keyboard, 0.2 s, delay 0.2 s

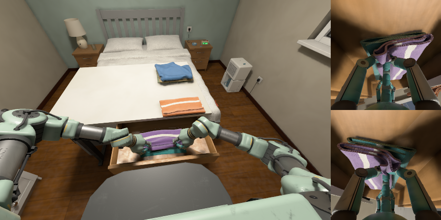R 73 673 341, -40 91 14, -33 0 -94, 5, tips 0 -10 145, 6 10 144, -9 6 146. L -110 674 317, 34 91 25, -58 0 81, 5, tips 0 10 146, 9 -8 147, -9 -3 147. Base. Head -8 48. Camera 1434, 0 74 67, 100 0 0

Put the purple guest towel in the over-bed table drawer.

R> d1 s2 k1 x5 thumb 0 -30 15 index 28 17 22 middle -30 18 24 L> r1 s2 k1 x5 thumb 0 30 15 index 31 -18 24 middle -33 -19 24
